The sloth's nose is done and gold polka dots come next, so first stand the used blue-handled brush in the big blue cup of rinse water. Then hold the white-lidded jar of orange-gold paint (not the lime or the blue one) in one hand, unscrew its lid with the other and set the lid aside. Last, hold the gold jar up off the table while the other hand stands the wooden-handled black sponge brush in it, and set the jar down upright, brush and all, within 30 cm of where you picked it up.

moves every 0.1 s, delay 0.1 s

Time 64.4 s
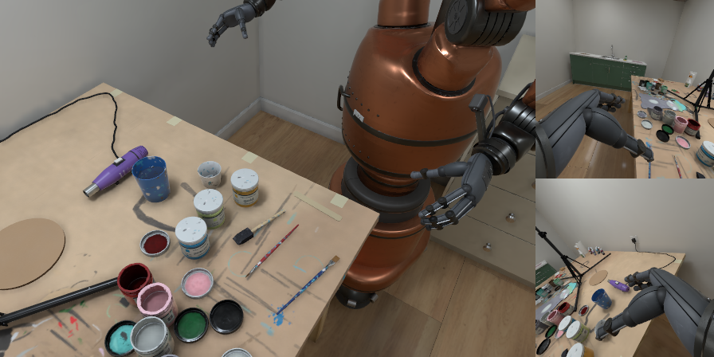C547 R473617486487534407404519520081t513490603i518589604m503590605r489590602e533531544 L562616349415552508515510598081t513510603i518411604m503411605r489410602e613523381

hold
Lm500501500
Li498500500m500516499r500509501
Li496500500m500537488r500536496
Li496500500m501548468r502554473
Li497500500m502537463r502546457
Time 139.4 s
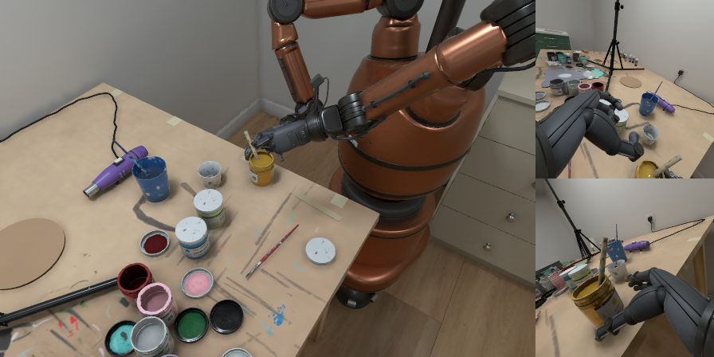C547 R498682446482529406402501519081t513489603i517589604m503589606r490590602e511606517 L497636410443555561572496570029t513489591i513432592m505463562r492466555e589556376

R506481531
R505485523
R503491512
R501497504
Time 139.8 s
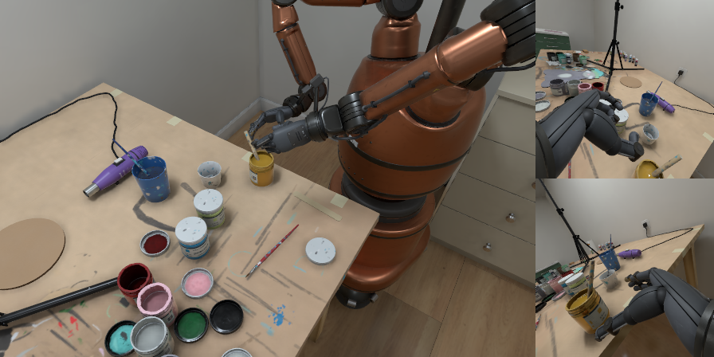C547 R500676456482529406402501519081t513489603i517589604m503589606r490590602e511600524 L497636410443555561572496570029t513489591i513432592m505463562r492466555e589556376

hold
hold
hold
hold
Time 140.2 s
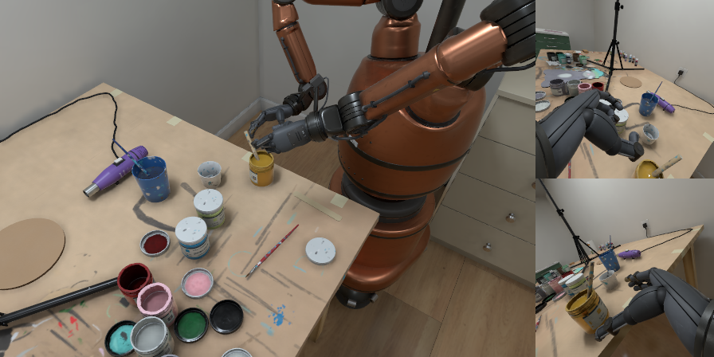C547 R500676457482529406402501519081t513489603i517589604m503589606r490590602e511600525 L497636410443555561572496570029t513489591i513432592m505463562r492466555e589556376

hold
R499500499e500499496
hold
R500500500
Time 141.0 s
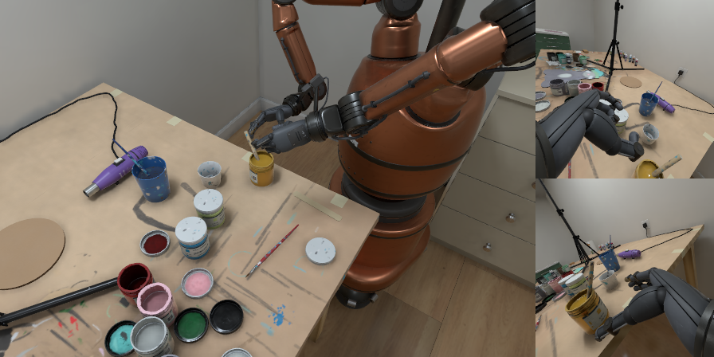C547 R500676457482529406402501519081t513489603i517589604m503589606r490590602e511599524 L497636410443555561572496570029t513489591i513432592m505463562r492466555e588556375

hold
hold
hold
hold
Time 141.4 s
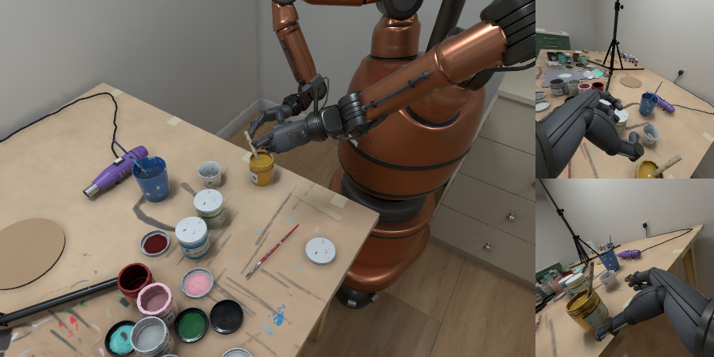C547 R500676457482529406402501519081t513489603i517589604m503589606r490590602e511599524 L497636410443555561572496570029t513489591i513432592m505463562r492466555e588556376

hold
hold
hold
hold
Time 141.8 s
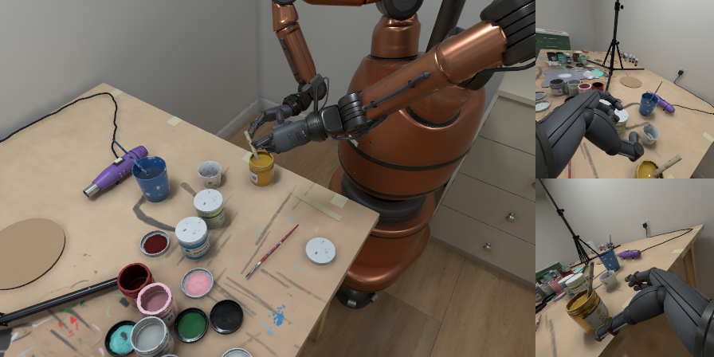C547 R500676457482529406402501519081t513489603i517589604m503589606r490590602e511599524 L497636410443555561572496570029t513489591i513432592m505463562r492466555e588556376

hold
hold
hold
hold
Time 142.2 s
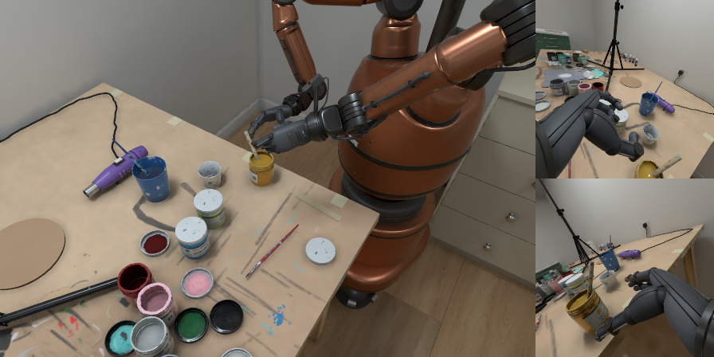C547 R500676457482529406402501519081t513489603i517589604m503589606r490590602e511599524 L497636410443555561572496570029t513489591i513432592m505463562r492466555e588556376

done
